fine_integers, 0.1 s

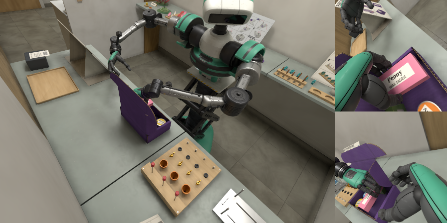R 500 -245 1011, -14 91 -40, 98 18 6, 66, tips 15 6 125, 21 87 126, 4 87 125, -12 87 122, -28 90 109. L 527 -58 920, 11 -6 -99, 4 100 -6, 52, tips 15 -13 125, 22 -81 126, 4 -80 125, -12 -80 121, -26 -75 109. Base. Camera 903 476 1574, -51 -45 -73, -74 67 11
49984,-24514,101058,-13203,-16471,-9373,6613,1454,586,12464,2071,8672,12551,373,8727,12523,-1214,8749,12201,-2804,8951,10916,52736,-5830,91971,499,30303,-954,5201,1517,-1346,12452,2156,-8052,12556,414,-8043,12525,-1210,-8009,12148,-2633,-7472,10900,0,0,0

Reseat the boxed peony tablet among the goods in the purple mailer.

49920,-24621,101099,-13134,-15668,-9263,6657,1516,576,12441,2070,8689,12551,373,8710,12521,-1212,8766,12201,-2769,8917,10925,52732,-5797,92000,490,30302,-959,3716,1762,-5248,11348,2043,-5858,12150,404,-6685,12246,-1193,-7495,12071,-2609,-7479,10902,20,-2,-1
